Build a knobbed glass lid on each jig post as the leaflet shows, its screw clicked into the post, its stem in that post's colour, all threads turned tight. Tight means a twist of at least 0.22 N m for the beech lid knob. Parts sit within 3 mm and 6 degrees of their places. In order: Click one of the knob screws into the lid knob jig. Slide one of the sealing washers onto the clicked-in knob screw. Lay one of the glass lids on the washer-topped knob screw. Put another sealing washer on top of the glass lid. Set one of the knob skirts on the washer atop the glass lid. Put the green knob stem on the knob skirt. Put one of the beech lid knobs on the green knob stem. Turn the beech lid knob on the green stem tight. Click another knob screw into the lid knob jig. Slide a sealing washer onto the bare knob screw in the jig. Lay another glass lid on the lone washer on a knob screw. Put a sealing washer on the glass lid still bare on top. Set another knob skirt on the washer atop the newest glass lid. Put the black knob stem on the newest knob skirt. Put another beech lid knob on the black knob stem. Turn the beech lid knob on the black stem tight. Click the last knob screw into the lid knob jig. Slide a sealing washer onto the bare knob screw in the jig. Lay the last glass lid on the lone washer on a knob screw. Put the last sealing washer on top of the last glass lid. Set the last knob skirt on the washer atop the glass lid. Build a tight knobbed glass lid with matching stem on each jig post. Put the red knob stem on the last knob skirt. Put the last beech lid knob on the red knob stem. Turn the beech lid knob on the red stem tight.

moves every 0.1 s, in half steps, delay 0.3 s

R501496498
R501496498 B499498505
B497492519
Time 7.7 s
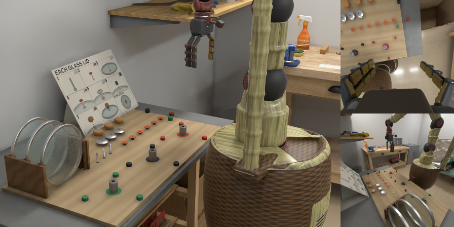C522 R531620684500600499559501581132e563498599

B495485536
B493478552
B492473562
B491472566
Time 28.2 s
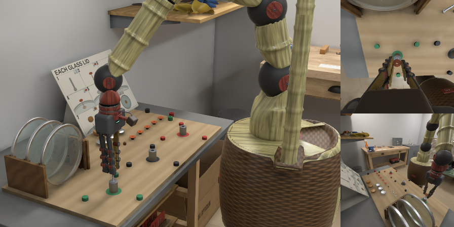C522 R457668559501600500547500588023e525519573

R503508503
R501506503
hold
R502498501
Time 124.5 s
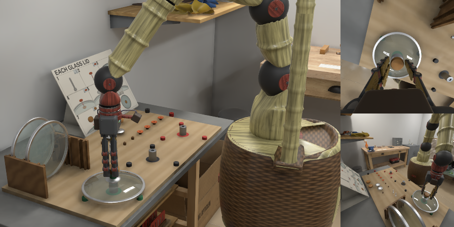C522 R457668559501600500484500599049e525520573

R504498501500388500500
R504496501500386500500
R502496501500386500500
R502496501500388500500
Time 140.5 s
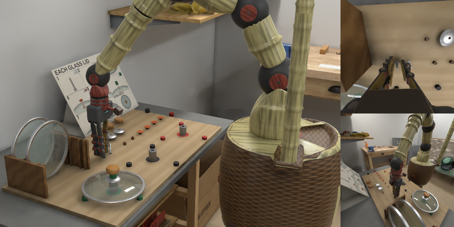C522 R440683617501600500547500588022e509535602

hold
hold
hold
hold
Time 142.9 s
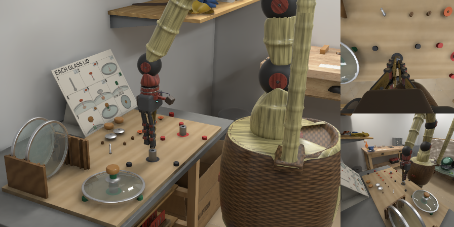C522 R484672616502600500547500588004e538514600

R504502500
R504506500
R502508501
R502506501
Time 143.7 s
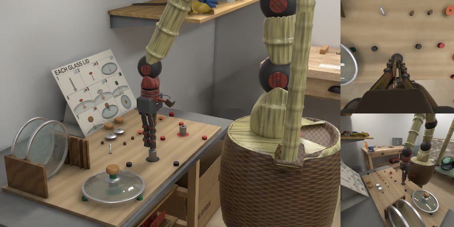C522 R485674615501600500547500588004e536515600

R504492501
R502490501
R502492501
R502502501
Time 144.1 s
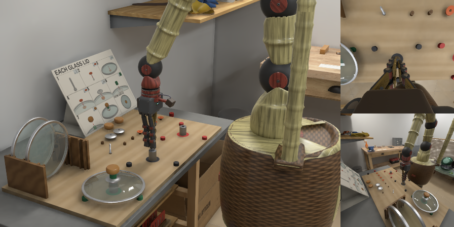C522 R485674616501600499547500588004e536515600

R502508501
R502506501
hold
hold
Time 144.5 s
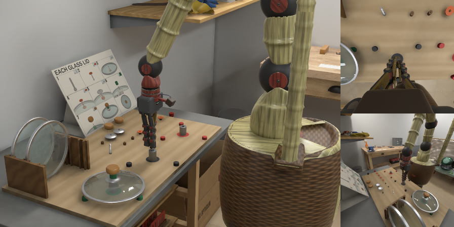C522 R485674615501600499547500588004e537514600

R504496501
R504492501
R504490500
hold
R504500500
R504508501
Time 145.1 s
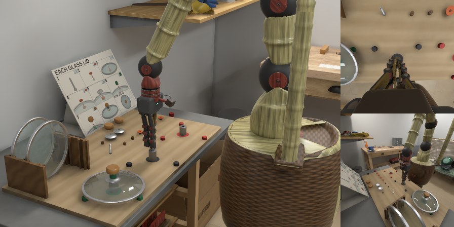C522 R485674616501600499547500588004e537514600

hold
R502502501
hold
hold
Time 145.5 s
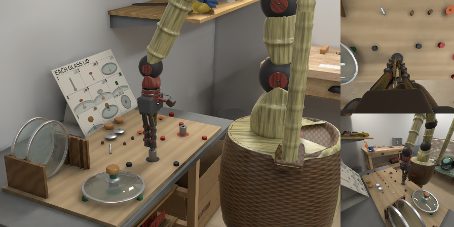C522 R485674615501600499547500588004e537515600

R504496501
R504492501
R504490501
hold
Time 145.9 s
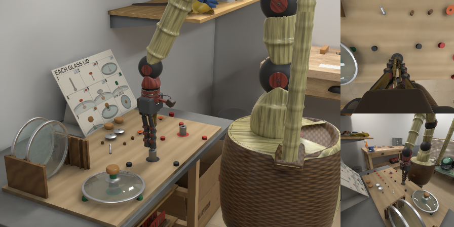C522 R485674615501600500547500588004e536515600

R504500501
R502508501
hold
hold
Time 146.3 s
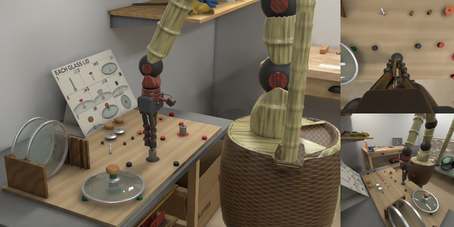C522 R485673615501600499547500588004e537514600

hold
hold
R504502501500492500500
R502502501500484500500
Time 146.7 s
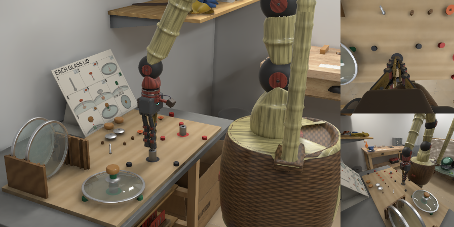C522 R485674615501600500547500588004e536515600

R502502501500480500500
R503500499500482500500
R504500500499488502500
hold
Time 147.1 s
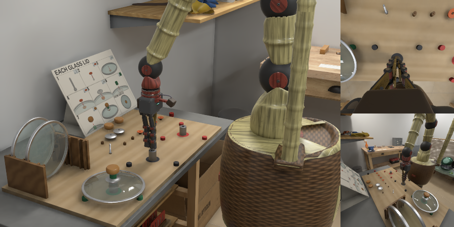C522 R485674615501600500539500592004e536515600

hold
R502500501501492498500
R502500501501484498500
R502500501500480500500
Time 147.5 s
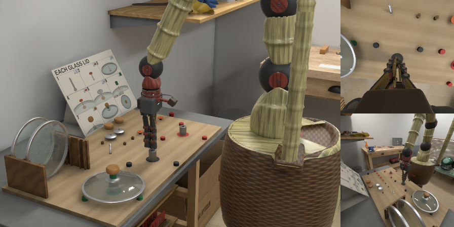C522 R485674615500600499534500594004e537515600

R502500501499482502500
R504500501499488502500
hold
hold
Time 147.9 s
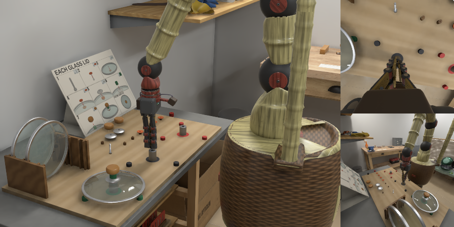C522 R485674615501600500524500597004e536515600

R504500501500492500500
R502500501500484500500
R502500501500480500500
R502500501500482500500
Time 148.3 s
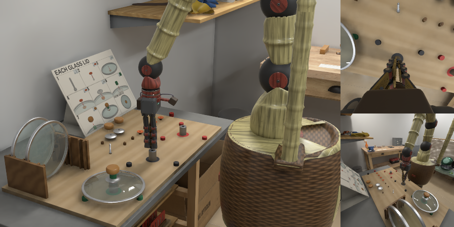C522 R485674615501600499520501598004e536515600

R502500501502488501500
hold
R504500501
hold
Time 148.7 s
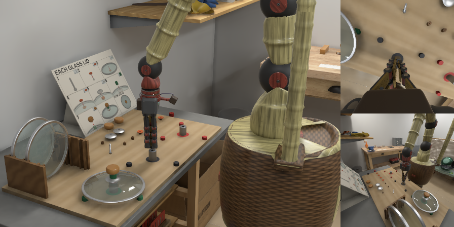C522 R485674615501600499507500600004e536515600

hold
R504500501500492500500
R504500501500484500500
R502500501500480500500
R502500501500482500500
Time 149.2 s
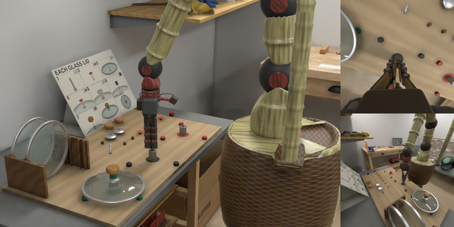C522 R485674615501600500506500600004e536515600

R502500501500488500500
hold
hold
R502500501499492502500
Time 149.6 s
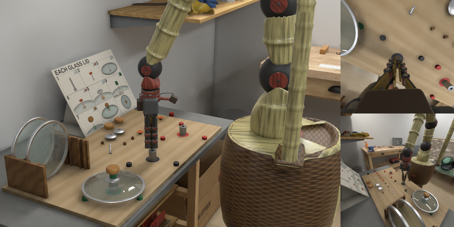C522 R485674615501600500494500600004e536515600

R502500501499484502500
R503500499500482500500
R502500501500482500500
R502500501500488500500
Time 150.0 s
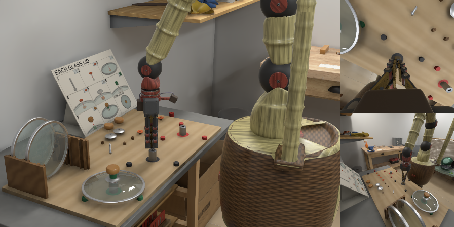C522 R485674615501600500490501600004e536515600

hold
hold
R502500501499492502500
R503500499499484502500
